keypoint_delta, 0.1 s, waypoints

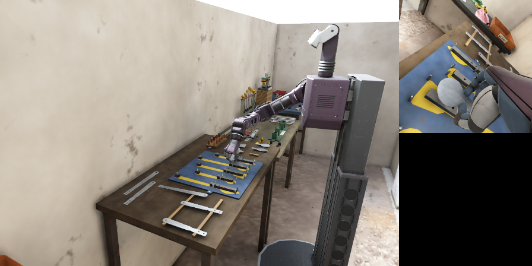R 179 576 1229, 1 100 2, -51 2 -86, 7, tips 14 25 91, 15 52 91, 5 37 56, -8 34 51, -18 34 46. Base. Camera 1462, 0 32 95, 100 -1 0

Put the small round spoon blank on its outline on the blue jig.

R458517433495500491502499504t500503499i500496499m500500500r500501499l500500500 B500499500
